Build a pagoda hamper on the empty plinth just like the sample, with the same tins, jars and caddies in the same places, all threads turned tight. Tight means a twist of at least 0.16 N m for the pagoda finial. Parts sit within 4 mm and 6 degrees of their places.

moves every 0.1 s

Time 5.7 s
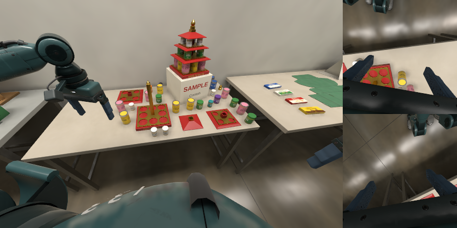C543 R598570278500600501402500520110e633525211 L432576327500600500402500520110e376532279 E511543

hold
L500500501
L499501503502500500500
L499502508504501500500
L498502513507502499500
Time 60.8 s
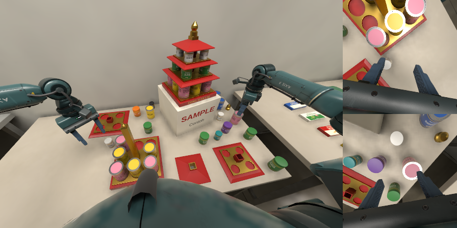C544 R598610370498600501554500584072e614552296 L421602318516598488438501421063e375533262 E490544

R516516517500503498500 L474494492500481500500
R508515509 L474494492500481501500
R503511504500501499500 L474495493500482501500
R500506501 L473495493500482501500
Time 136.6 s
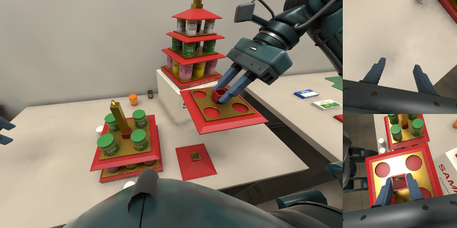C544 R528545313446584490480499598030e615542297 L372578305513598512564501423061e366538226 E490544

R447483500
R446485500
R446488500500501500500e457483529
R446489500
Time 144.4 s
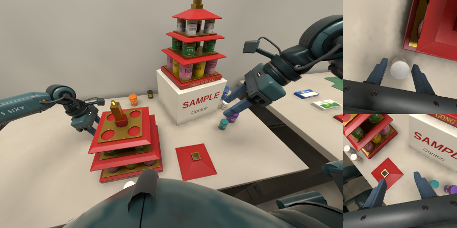C544 R543560319453586518535500594060e629541274 L420611332521598504518500402049e376543265 E490544

L500505500
hold
hold
hold
L500491500
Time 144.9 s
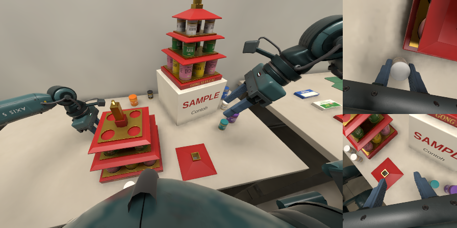C544 R543561319453586518535500594060e629541274 L420611332521598504518500402035e376544265 E490544

L500480499
L500466498
L501457496
L503452492
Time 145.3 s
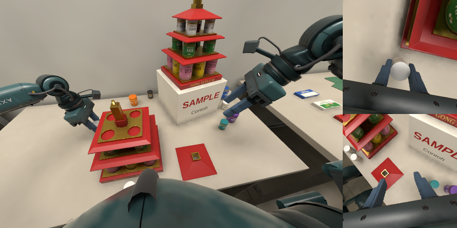C544 R543560319453586518535500594060e629541274 L420599332521598504518500402035e375540263 E490544

L504451487
L506453483e496482489
L509454480e497482490
L513457476e497483489
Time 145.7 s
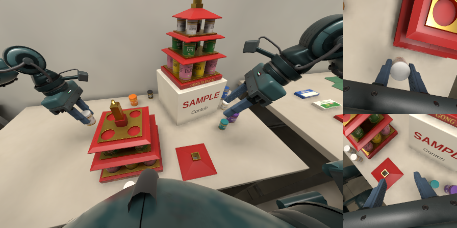C544 R543560319453586518535500594060e629541274 L423579325521598504518501402035e374532259 E490544

L518459475e499486493
L525465478e502486499
L531472485
L537480494
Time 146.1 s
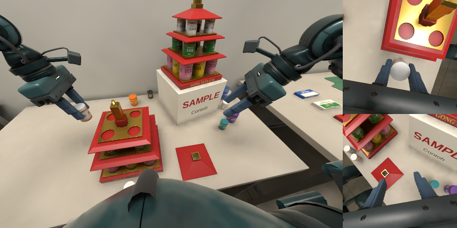C544 R543560319453586518535500594060e629541274 L433564316521598504518501402035e375526258 E490544

L539488502
L535495509
L529501512
L519507510
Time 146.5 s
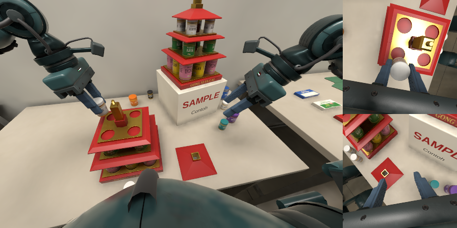C544 R543560319453586518535500594060e629541274 L447561319521598504518500402035e381522269 E490544

L511511506
L505512503
L501510501
L500506500
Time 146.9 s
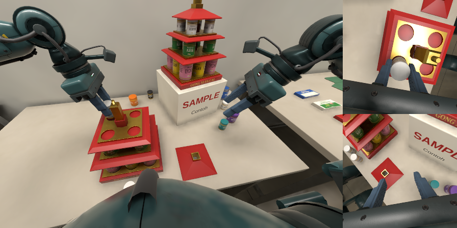C544 R543560319453586518535500594060e629541274 L450565320521598504518500402035e383524271 E490544

hold
hold
hold
L499501500
hold
